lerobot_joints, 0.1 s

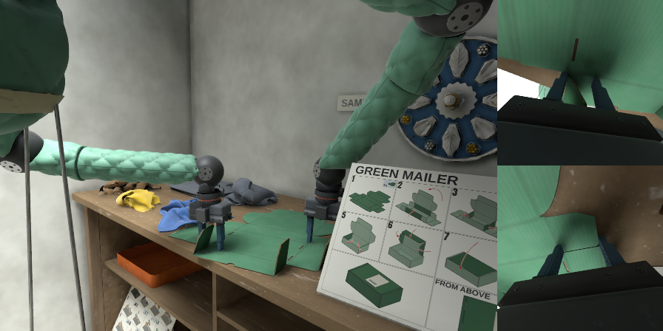R joints 73 61 -118 89 82 -45 49, 672 -514 15, 2 5 -100, -28 -96 -6, 66. L joints 43 8 -84 88 45 -84 63, 567 -216 14, -1 -6 -100, -26 -96 6, 46. Torso joints 936. Base. Camera -294 -523 379, 96 23 -15, 23 -97 1
{"right_j1.pos": 73.0, "right_j2.pos": 61.1, "right_j3.pos": -117.7, "right_j4.pos": 89.4, "right_j5.pos": 82.2, "right_j6.pos": -45.2, "right_j7.pos": 48.9, "right_grip.pos": 60, "left_j1.pos": 43.4, "left_j2.pos": 7.9, "left_j3.pos": -84.0, "left_j4.pos": 88.0, "left_j5.pos": 45.1, "left_j6.pos": -83.9, "left_j7.pos": 63.4, "left_grip.pos": 42, "t1.pos": 936.1, "forward.pos": 0.0, "left.pos": 0.0, "turn_left.pos": 0.0}

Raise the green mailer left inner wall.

{"right_j1.pos": 72.6, "right_j2.pos": 61.8, "right_j3.pos": -117.2, "right_j4.pos": 88.3, "right_j5.pos": 84.2, "right_j6.pos": -44.9, "right_j7.pos": 41.1, "right_grip.pos": 60, "left_j1.pos": 41.6, "left_j2.pos": 6.2, "left_j3.pos": -83.5, "left_j4.pos": 88.1, "left_j5.pos": 43.6, "left_j6.pos": -84.4, "left_j7.pos": 68.3, "left_grip.pos": 40, "t1.pos": 935.7, "forward.pos": 0.0, "left.pos": 0.0, "turn_left.pos": 0.0}
